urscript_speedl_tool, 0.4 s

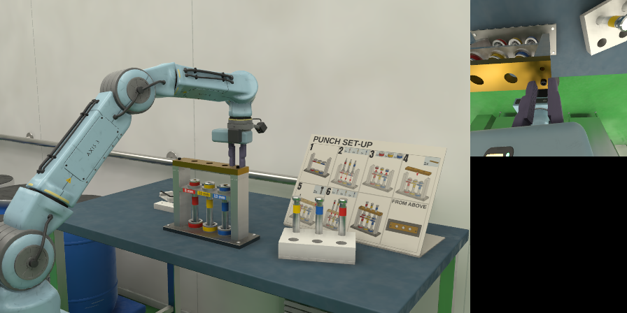R 13 270 1364, 0 100 0, 89 0 -46, 19. Base. Camera 497, 0 18 98, 100 0 0

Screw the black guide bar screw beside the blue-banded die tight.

speedl(in_tool([0.014, -0.005, 0.001, 0.00, 0.00, -2.01]), a=5)
rq_move(189)
set_base([0.000, 0.000, 0.000])
